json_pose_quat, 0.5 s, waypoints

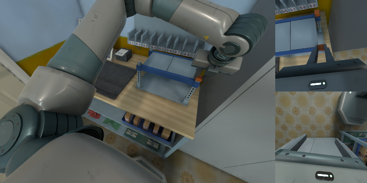R 360 -495 785, 0 0 -100, 0 100 0, 128. L 591 9 999, 50 7 -86, 15 -99 0, 25. Base. Head 34 49. Camera 119 42 1319, 54 37 -75, 56 -83 0
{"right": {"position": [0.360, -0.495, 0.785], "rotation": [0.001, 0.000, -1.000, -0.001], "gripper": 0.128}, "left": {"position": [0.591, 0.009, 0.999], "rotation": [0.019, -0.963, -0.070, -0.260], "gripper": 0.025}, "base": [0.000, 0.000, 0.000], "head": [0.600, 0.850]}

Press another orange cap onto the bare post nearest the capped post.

{"right": {"rotation": [0.000, 0.000, -1.000, -0.001]}, "left": {"position": [0.590, 0.008, 0.977], "rotation": [0.022, -0.964, -0.066, -0.257], "gripper": 0.000}, "base": [0.000, 0.000, -0.001], "head": [0.598, 0.850]}
